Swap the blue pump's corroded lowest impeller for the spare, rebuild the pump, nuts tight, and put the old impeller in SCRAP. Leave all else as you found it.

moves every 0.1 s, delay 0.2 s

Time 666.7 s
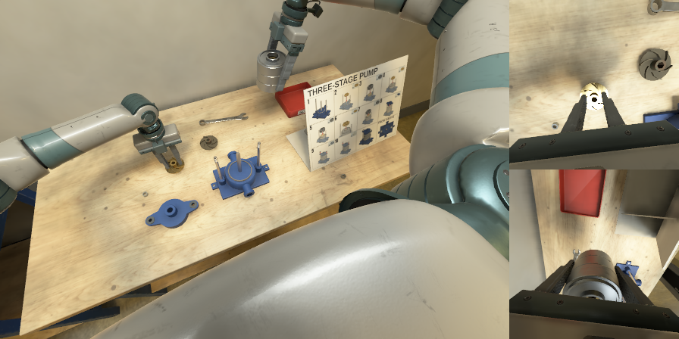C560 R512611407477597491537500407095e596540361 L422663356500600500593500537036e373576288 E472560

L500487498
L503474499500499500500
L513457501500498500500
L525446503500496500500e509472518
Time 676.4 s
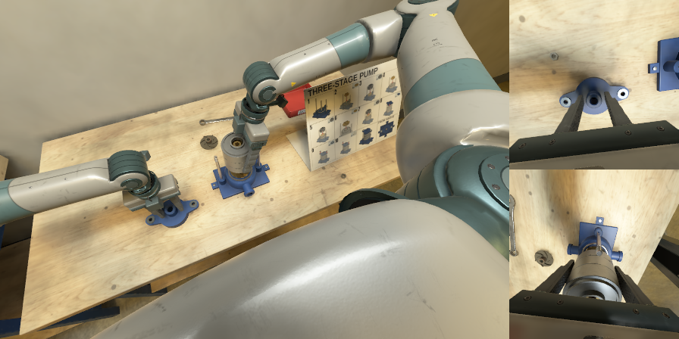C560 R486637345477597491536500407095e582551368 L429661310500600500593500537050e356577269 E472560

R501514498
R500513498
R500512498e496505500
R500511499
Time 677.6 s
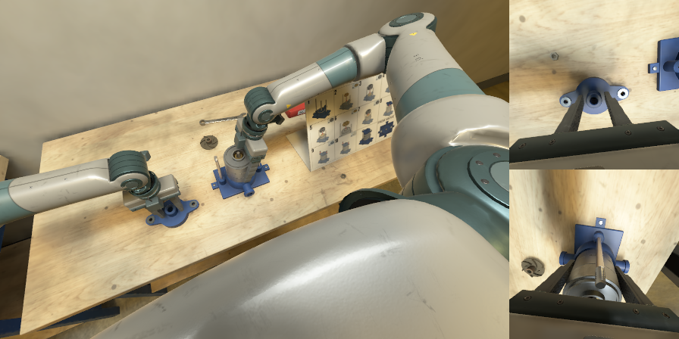C560 R485653346477597491536500407095e580560368 L429661310500600500593500537050e356578269 E472560

R501494499
hold
hold
hold
R501494498
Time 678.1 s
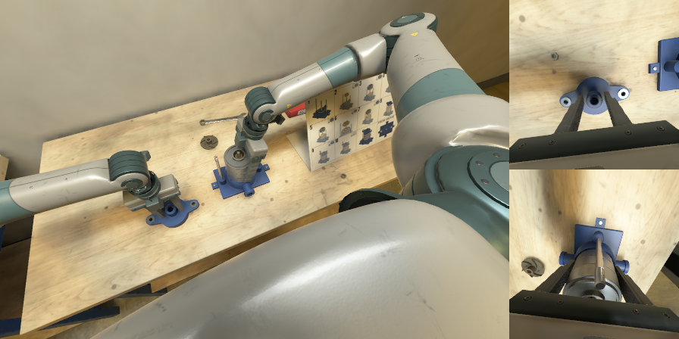C560 R486653346477597491536500407095e580560367 L429661310500600500593500537050e356578269 E472560

R500494498500500501500
hold
hold
hold
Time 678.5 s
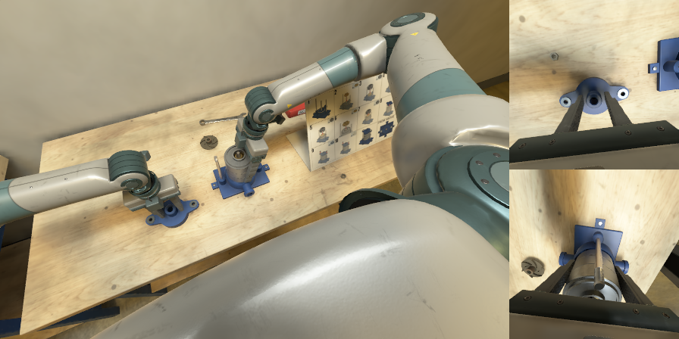C560 R486652345477597491536500407095e580560367 L429661310500600500593500537050e356577269 E472560

R499502499501500500517 L500499499500500500460
R499503499 L500497499500500500460
R500495498 L500489499500500500460
R501480498500500499500 L500477499500500500490
R501457499 L500457499501500500490
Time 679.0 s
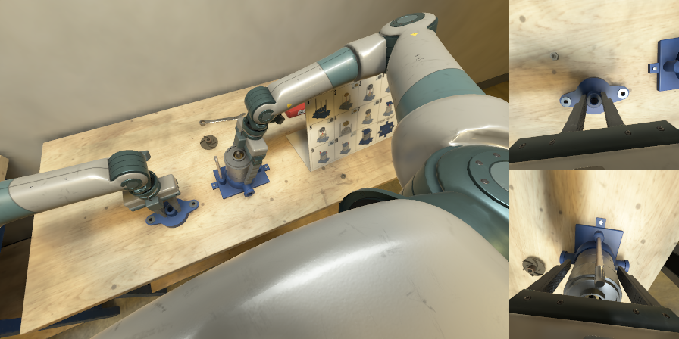C560 R485652346477597492536501407112e580560368 L429661310500600500593500537034e356578270 E472560

R501439498e503466502 L501441499501500500490
R501429498e505458502 L504426499
R504427498500498500500e507457500 L508421500
R516438501500493499500 L518423503
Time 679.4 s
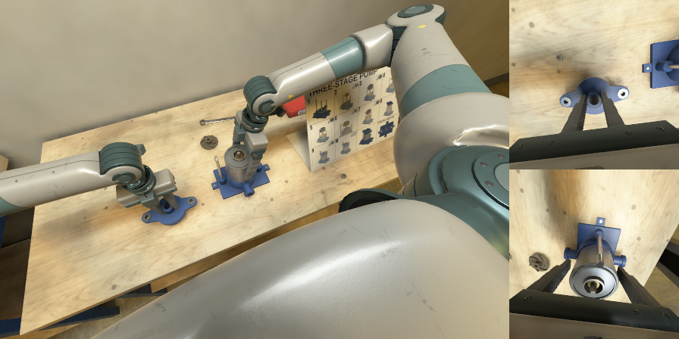C560 R486642345477597492536500407112e581555368 L429652310500600500593500537035e355572270 E472560

R531453505501486498500 L531430506
R548480510502478496500 L545443509
R560502513502472496500 L556454511e541472551
R569519515503469495500 L563464515e550477554
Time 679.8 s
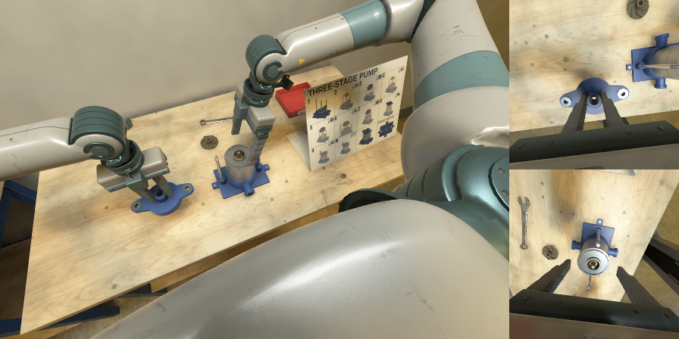C560 R489622347478597491542501409112e587542367 L434629311501600500593499537035e356559277 E472560

R573527515503467495500 L564470519
R575529512504465495500 L563472525500500500500
R575530509505464496500e548507468 L559474531
R576530505506464496500 L554474538
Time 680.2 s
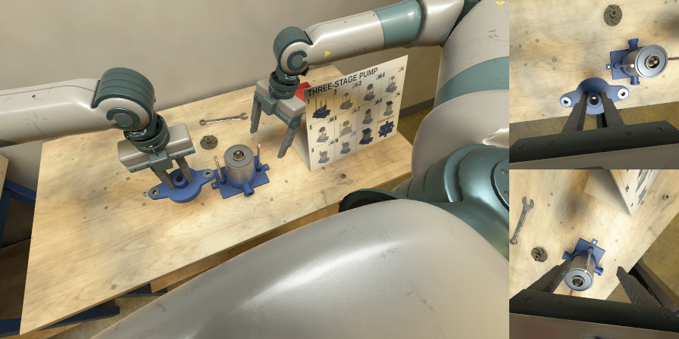C560 R509625351486598488568501427112e602543358 L452616315500600500593500537035e370551293 E472560

R576530501506464497500 L549475543
R575530495506464497500 L544475547
R575530491506464497500 L540478547
R574530486506465498500 L533487543
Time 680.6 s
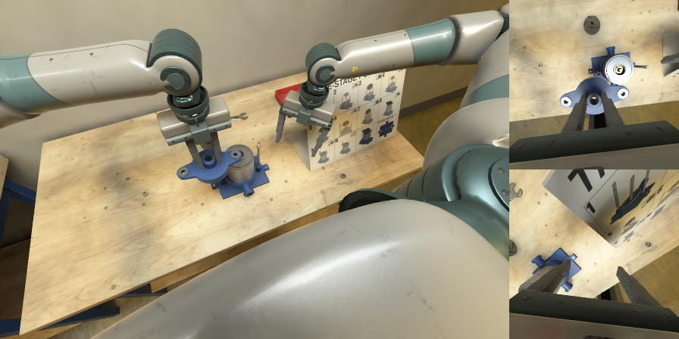C560 R533635353494599490591501459112e618546346 L470609327499600499593501537035e388546306 E472560

R572529483506465499500 L527497536
R570529481506466499500 L517512524
R566526481506467500500 L508522512
R555522483504473500500 L502525504
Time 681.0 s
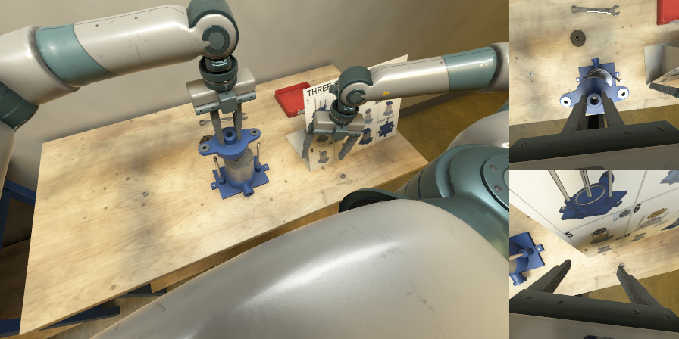C560 R557645350499600495600501498112e633548329 L481605341500600499593501537035e402543312 E472560

R542516487503479500500 L499521500
R525509491 L499512499
R513504495501494499500 L499505499
hold
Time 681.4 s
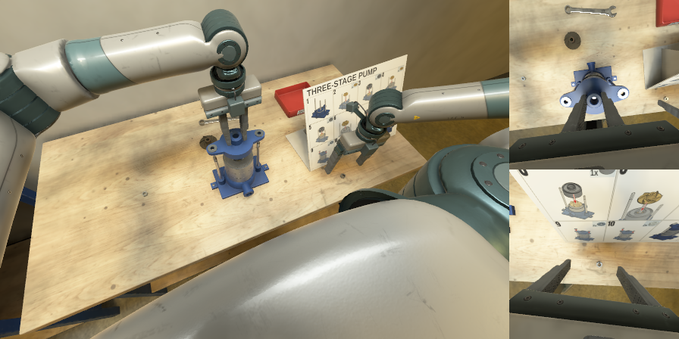C560 R575653345499600500596501530112e643547311 L484613345500600500593500537035e404548314 E472560

hold
hold
hold
hold
